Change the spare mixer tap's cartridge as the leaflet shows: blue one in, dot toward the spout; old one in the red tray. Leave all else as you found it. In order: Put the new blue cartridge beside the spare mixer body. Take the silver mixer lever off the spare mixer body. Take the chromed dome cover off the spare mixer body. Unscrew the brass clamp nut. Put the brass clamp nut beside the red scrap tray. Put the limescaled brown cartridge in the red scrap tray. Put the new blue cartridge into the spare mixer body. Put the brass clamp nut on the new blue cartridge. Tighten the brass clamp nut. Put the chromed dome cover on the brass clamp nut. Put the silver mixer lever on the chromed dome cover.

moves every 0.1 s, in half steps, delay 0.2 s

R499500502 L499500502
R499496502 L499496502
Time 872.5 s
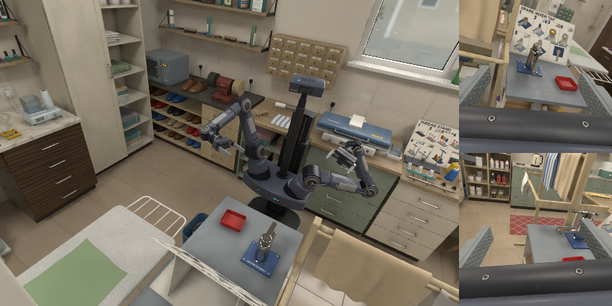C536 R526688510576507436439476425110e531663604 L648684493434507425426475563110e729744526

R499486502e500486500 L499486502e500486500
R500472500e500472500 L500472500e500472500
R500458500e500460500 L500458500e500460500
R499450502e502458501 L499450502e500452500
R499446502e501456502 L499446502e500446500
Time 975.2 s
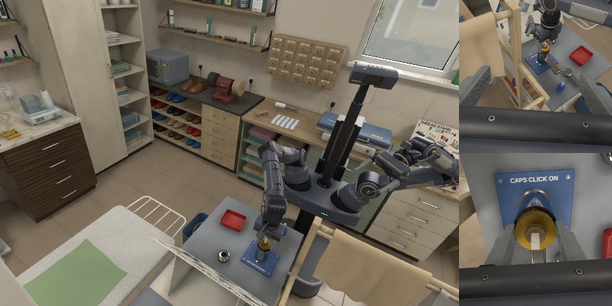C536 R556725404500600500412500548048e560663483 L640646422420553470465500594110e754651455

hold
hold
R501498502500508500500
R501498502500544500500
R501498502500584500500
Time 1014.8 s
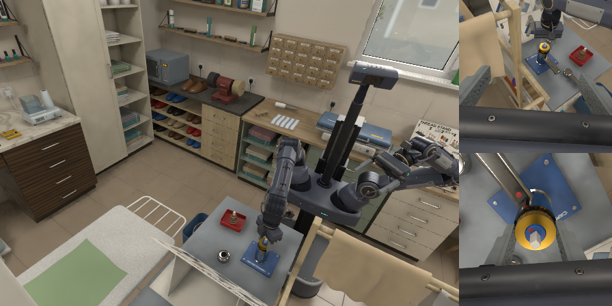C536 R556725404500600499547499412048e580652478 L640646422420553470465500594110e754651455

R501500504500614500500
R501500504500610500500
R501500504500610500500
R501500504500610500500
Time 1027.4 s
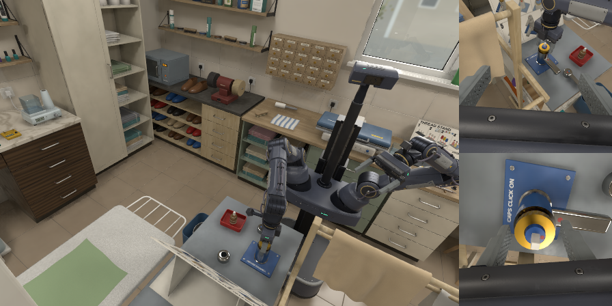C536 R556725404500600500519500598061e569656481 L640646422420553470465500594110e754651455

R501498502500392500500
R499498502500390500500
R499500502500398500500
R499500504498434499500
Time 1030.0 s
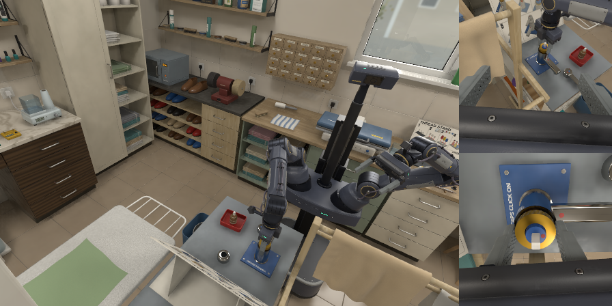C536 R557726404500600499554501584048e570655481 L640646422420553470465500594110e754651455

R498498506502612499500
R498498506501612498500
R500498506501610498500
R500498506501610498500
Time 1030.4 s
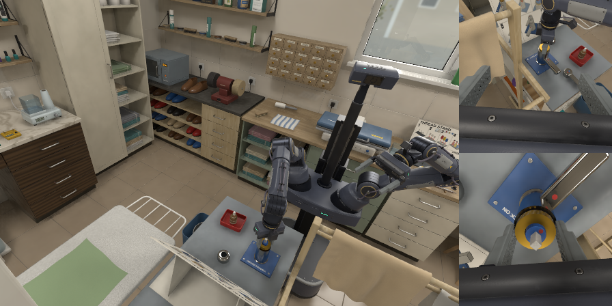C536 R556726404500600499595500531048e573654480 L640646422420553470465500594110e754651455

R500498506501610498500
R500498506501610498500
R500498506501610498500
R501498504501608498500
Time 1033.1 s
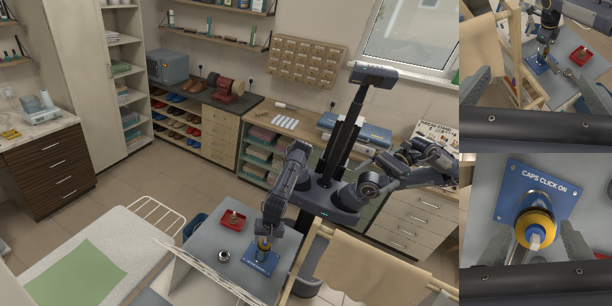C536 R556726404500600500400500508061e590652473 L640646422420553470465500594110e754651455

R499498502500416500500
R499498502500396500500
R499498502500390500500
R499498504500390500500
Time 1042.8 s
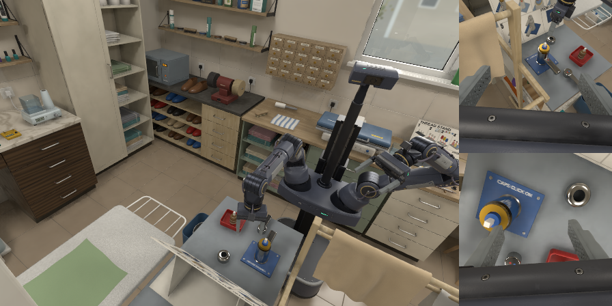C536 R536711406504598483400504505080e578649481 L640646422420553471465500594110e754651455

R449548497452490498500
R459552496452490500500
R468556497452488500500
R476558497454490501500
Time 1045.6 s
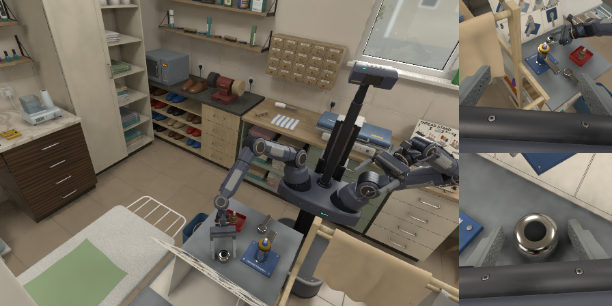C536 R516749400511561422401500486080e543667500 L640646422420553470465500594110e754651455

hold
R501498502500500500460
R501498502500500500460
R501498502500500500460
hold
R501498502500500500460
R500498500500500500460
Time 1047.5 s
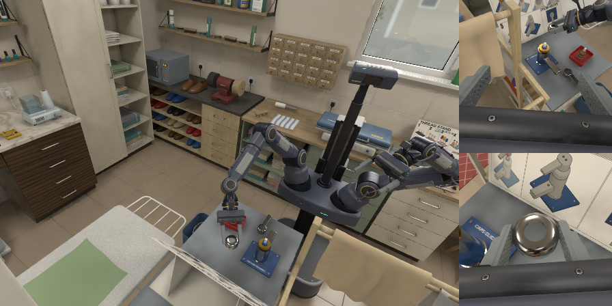C536 R524721401511561422401500486055e554650504 L640646422420553470465500594110e754651455

R605466506
R603478506
R588488506
R570492504
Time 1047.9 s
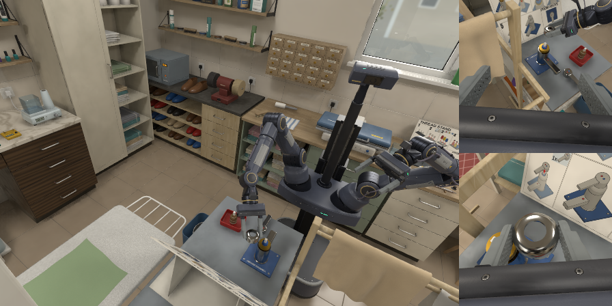C536 R544711401511561422401500486055e564638510 L640646422420553470465500594110e754651455

R541498504
R518498503
R503498503500498500500
hold
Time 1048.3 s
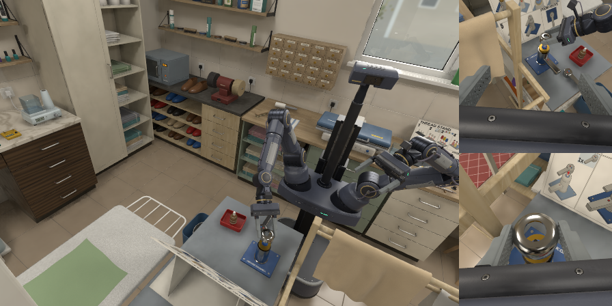C536 R557710402511561422401500486055e569634512 L640646422420553470465500594110e754651455

R499500502
R499506502
R499520502
R497530503
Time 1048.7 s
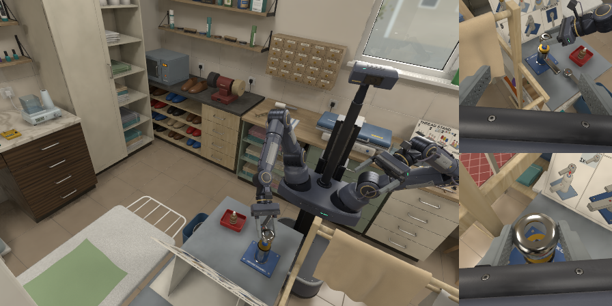C536 R557710402512561422401500485055e569634512 L640646422420553470465500594110e754651455

R499534504
R499532502
R501534502
R499530502
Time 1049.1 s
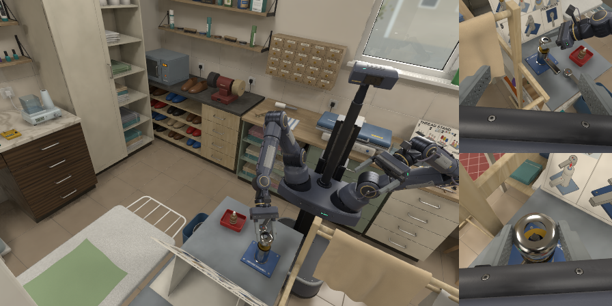C536 R556717402512561422401500485055e566637511 L640646422420553470465500594110e754651455

R501524502
R501518502
R499520502
R499512502
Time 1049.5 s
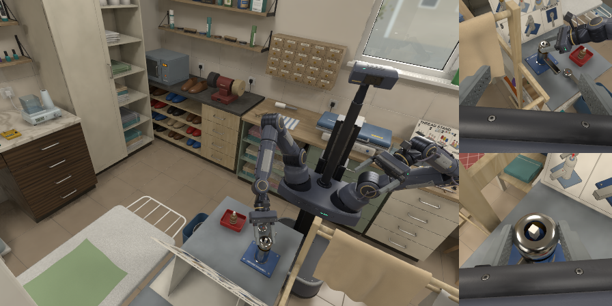C536 R557723402512561422401500485055e562640510 L640646422420553470465500594110e754651455

R499506502
hold
hold
R499508502
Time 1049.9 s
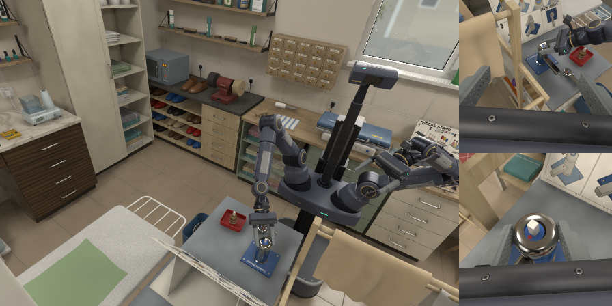C536 R557725402512561422401500485055e560642510 L640646422420553470465500594110e754651455

R499514502
R499520502
R499524502
hold
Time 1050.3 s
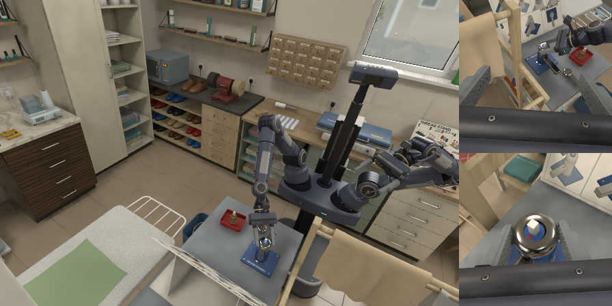C536 R557725402512560421401500485055e559642510 L640645422420553470465500594110e754651455

hold
R498516501
R498508501
R499500502
R499494502
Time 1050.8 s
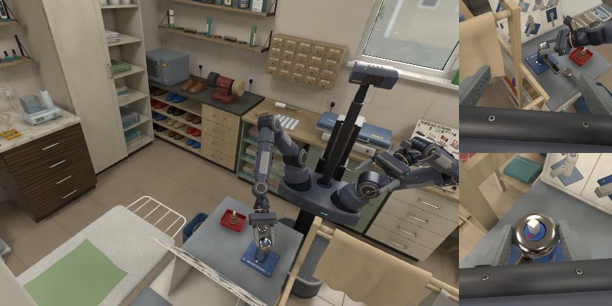C536 R557725402512560421401500485055e558643510 L640646422420553470465500594110e754651455

hold
R500492500
hold
hold
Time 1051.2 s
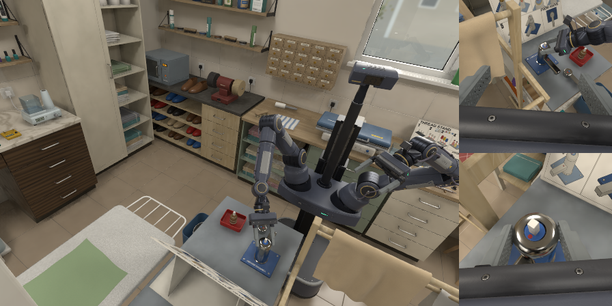C536 R557725402512561422401500485055e560642510 L640646422420553470465500594110e754651455

R499492502500502500516
hold
hold
hold
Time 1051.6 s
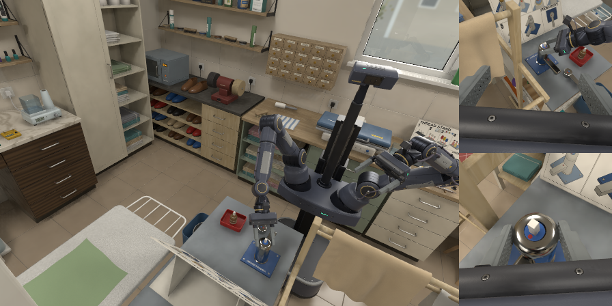C536 R557725402511562422401500485055e561641509 L640646422420553470465500594110e754651455

R499498502
R500480506
R499458516
R504450543500506500500
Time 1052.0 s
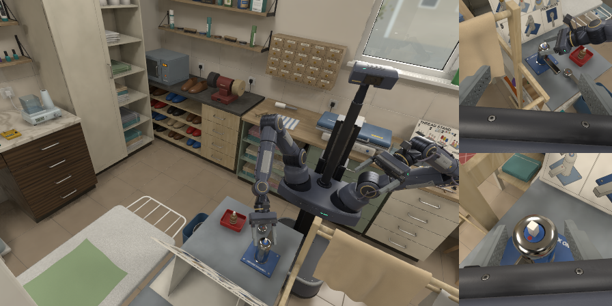C536 R556724402511562422401500486071e561641510 L640646422420553470465500594110e754651455

R506462571500512500500
R511484595500518500500
R513502604500522500500
R511514589500520500500
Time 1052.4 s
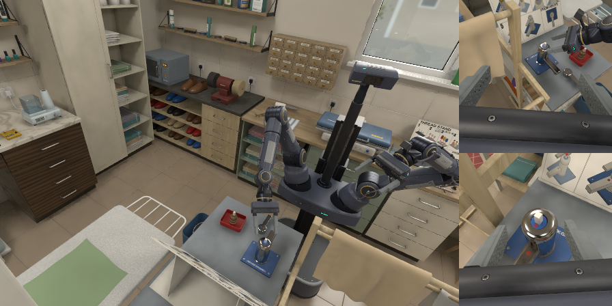C536 R557715412507561421400500491071e567634518 L640646422420553470465500594110e754651455

R507520561500514500500
R506522548501510498500
R505518545501510498500
R506518548500512500500e473522540
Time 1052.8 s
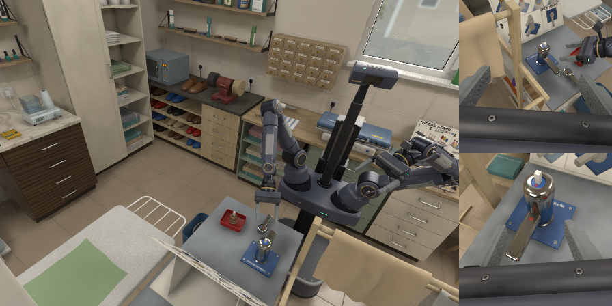C536 R559718427497561421400500503071e563634535 L640646422420553470465500594110e754651455

R509544555500516500500
R507566559500518500500
R503568545498516499500
R502550521498510501500
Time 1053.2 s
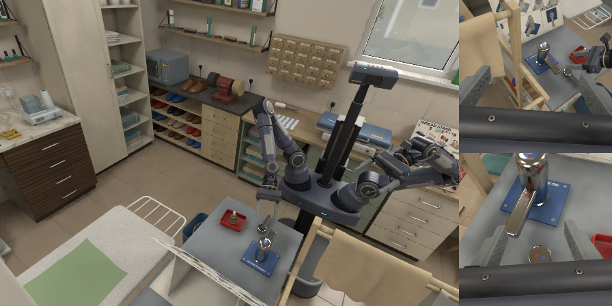C536 R561725439489562422401500514071e554641545 L640646422420553471465500594110e754651455

R503528505500504500500
hold
hold
hold
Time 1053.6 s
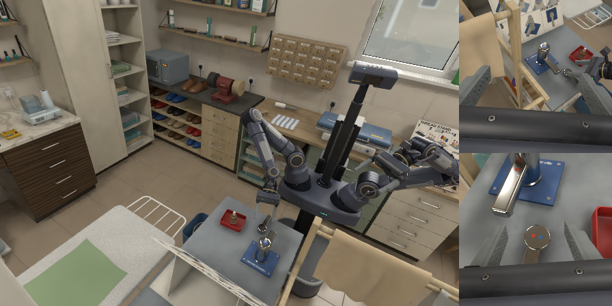C536 R561735443484561423402500520071e542654546 L640646422420553470465500594110e754651455

R501516498
R500534494
R499548489
R497550489
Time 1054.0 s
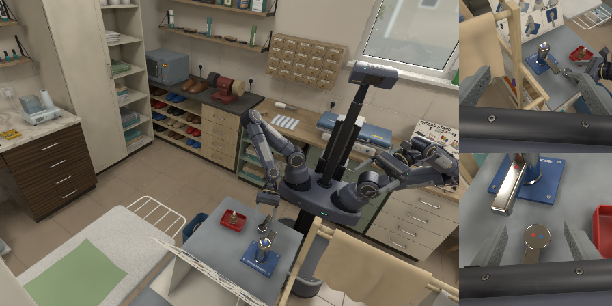C536 R561737442484561423402500520071e541655545 L640646422420553470465500594110e754651455

R497548489
R500538492
R501522496
R500506500500502500500
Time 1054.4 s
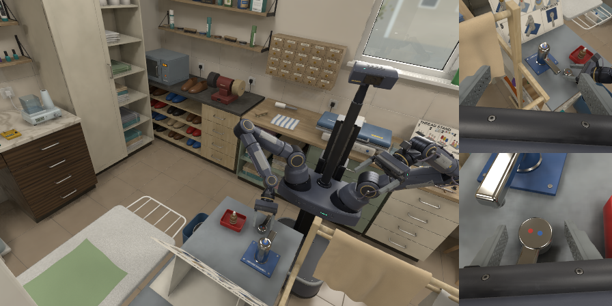C536 R560747439484561423402500520071e533668540 L640646422420553470465500594110e754651455

R499498502
hold
R501500502500500500460
R501500502500500500460
R501498502500500500460
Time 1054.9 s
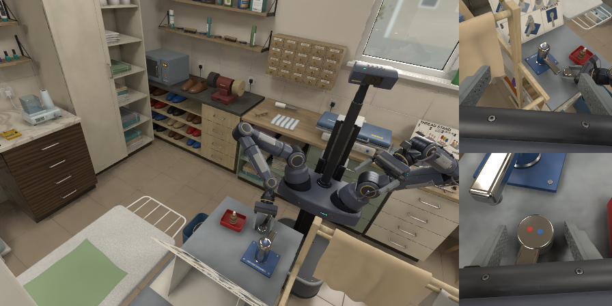C536 R560749439484561423402500521071e531672539 L640646422420553470465500594110e754651455

hold
R500498500500500500460
R500500500500500500460
R499500502500500500490
R501500502500500500490
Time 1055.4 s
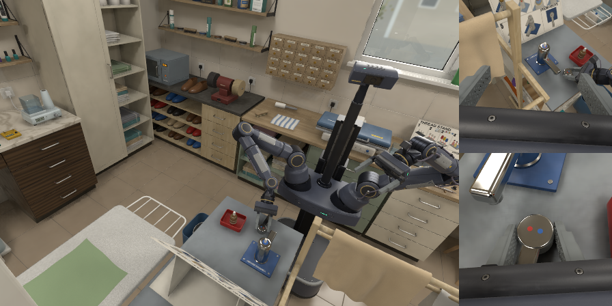C536 R560749439484561423402500521043e531672539 L640646422420553470465500594110e754651455

R501496502499500502490
R501480502
R500456500
R501428498
R502408494
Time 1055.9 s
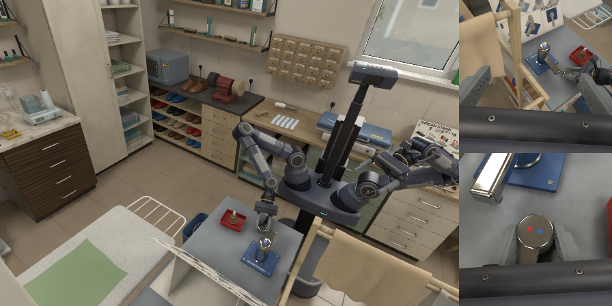C536 R560748439483561423402500521043e532671539 L640646422420553470465500594110e754651455

R499400481
R498400466
R495410446
R494422431
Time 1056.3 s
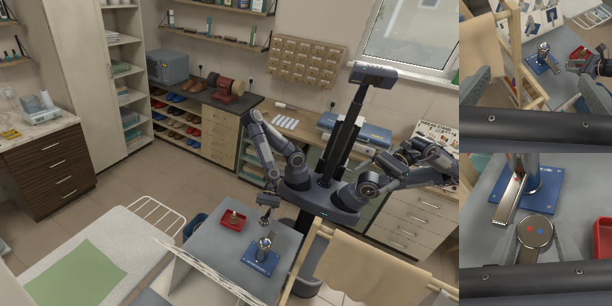C536 R560731437483561423402500521043e544651542 L640646422420553470465500594110e754651455

R490434414e524480449
R490454409e493510439
R488470407e476528432
R490482414
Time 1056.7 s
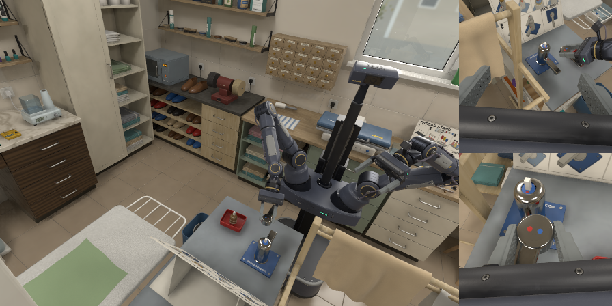C536 R559714423483561423402499521043e556639535 L640646422420553470465500594110e754651455

R494490431
R494496450
R496498478
hold
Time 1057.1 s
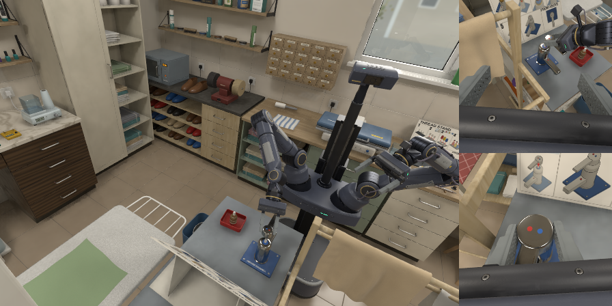C536 R557710407484561423402500521043e551645522 L640646422420553470465500594110e754651455

hold
R501498502
hold
R499504502
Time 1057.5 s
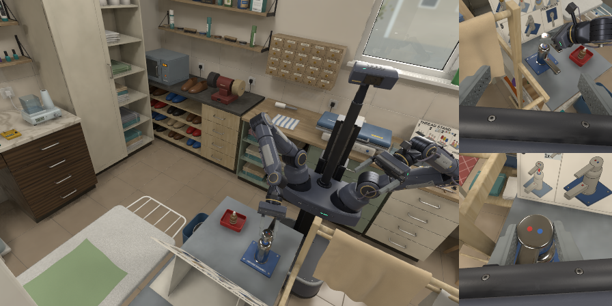C536 R556710402483561423402500521043e551646519 L640646422420553470465500594110e754651455

R499516502
R499524502
R501524502
R501520502501500498500
R499522502
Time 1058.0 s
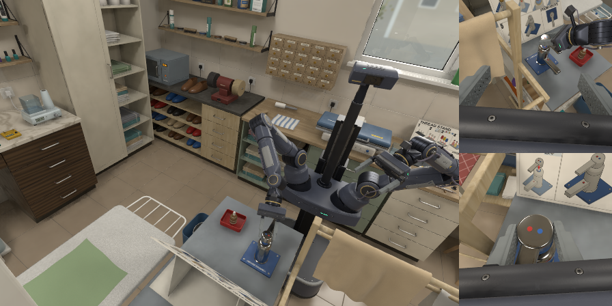C536 R556713402483561423402500521043e550647518 L640646422420553470465500594110e754651455

R498524501
hold
hold
hold
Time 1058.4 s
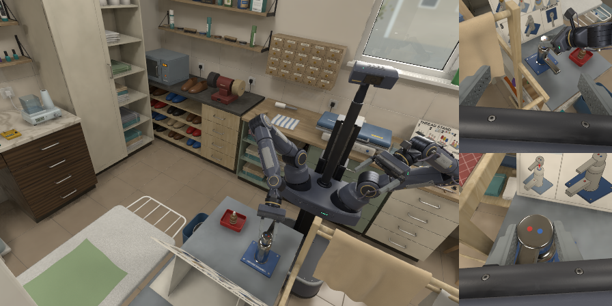C536 R556714402483560422402500521043e549648518 L640645422420553470465500594110e754651455

hold
R500506500
R500512500
R500518500
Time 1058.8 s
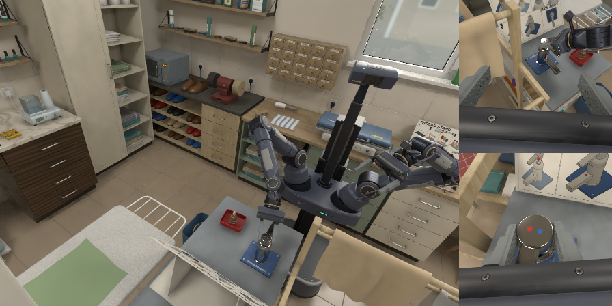C536 R556717402484562423402500521043e549649517 L640646422420553470465500594110e754651455

R500522500
hold
hold
R500514500
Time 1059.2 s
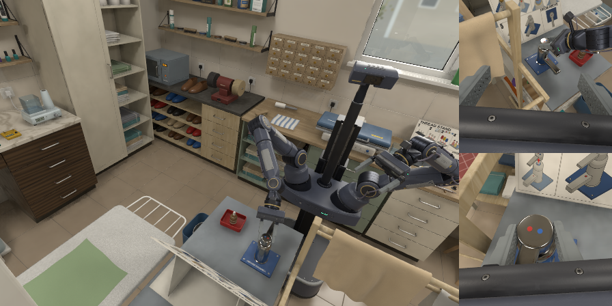C536 R556718402483560422402500521043e548649517 L640645422420553470465500594110e754651455

R500506500
R500498500
R500492500
R500490500
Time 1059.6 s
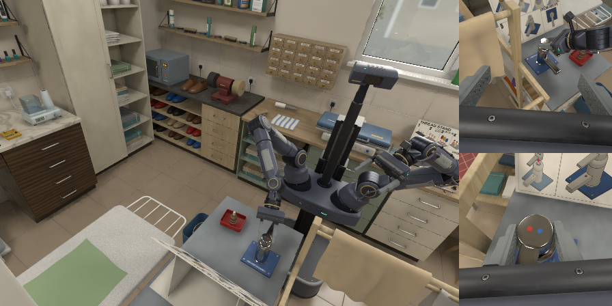C536 R556718402483560422402500521043e549649517 L640646422420553470465500594110e754651455

hold
hold
hold
R500490500498500499540
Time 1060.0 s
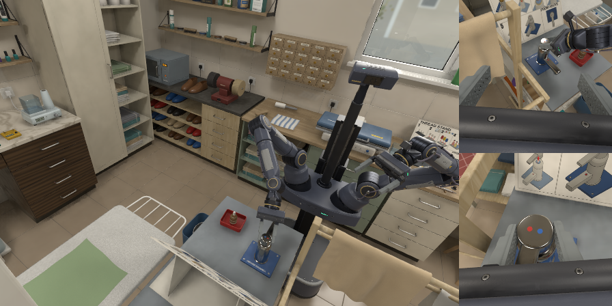C536 R556718402484562423402500521043e549649517 L640646422420553470465500594110e754651455

R500490500498500499540
R500490500498500499540
R500492500500500500540
R499498502500500500540
R501498502500500500534
